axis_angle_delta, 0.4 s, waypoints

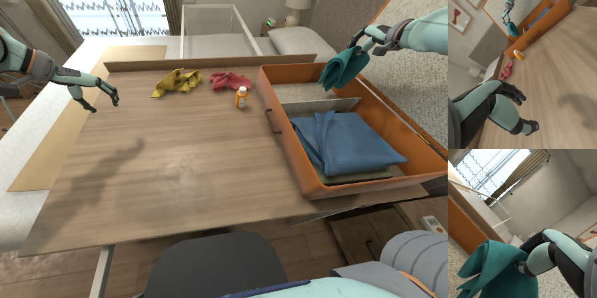R 654 -530 200, 44 -5 -90, 90 0 44, 7, tips 10 31 103, 17 50 105, 4 52 105. L 553 270 134, 0 0 -100, -43 90 0, 44, tips 13 -11 105, 18 -68 105, 4 -68 105. Base. Head -9 46. Camera 169 -13 431, 54 -10 -83, -15 -99 3

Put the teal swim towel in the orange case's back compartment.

right position: 4.2 -0.1 -1.9; rotation: -0.07 -0.99 0.09 1.1; gripper: 0.0; thumb: 0.5 0.9 -0.3; index: 0.0 -0.7 -0.3; middle: -0.1 -0.3 -0.1
left position: 0.0 0.0 0.0; gripper: 4.4; thumb: 0.0 0.0 0.0; index: 0.0 0.0 0.0; middle: 0.0 0.0 0.0
base: 0.0 0.0 0.0
